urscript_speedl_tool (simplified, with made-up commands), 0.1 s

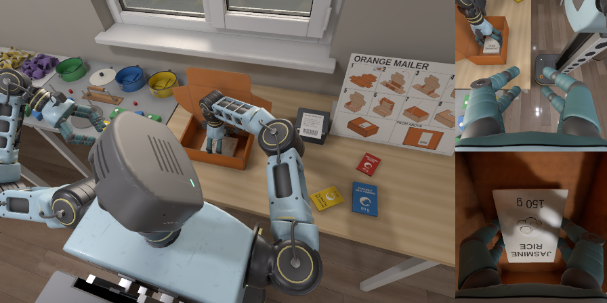R -89 803 608, 0 100 0, -28 0 -96, 84, tips 19 -50 131, 19 50 131, -19 50 131, -19 -51 131. L -427 552 480, 67 71 -21, -30 0 -95, 35, tips 18 25 131, 19 -25 130, -19 -26 131, -19 26 131. Base. Camera 821, -6 81 58, 100 7 0

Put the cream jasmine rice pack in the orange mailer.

right: speedl(in_tool([0.013, 0.006, 0.003, 0.00, 0.00, 0.00]), a=5)
right: rq_move(98)
right: set_thumb([0.000, 0.000, 0.000])
right: set_index([0.000, 0.000, 0.000])
right: set_middle([0.000, 0.000, 0.000])
right: set_ring([0.000, 0.000, 0.000])
left: speedl(in_tool([0.000, 0.000, 0.000, 0.00, 0.00, 0.00]), a=5)
left: rq_move(175)
left: set_thumb([0.000, 0.000, 0.000])
left: set_index([0.000, 0.000, 0.000])
left: set_middle([0.000, 0.000, 0.000])
left: set_ring([0.000, 0.000, 0.000])
set_base([0.000, 0.000, 0.00])
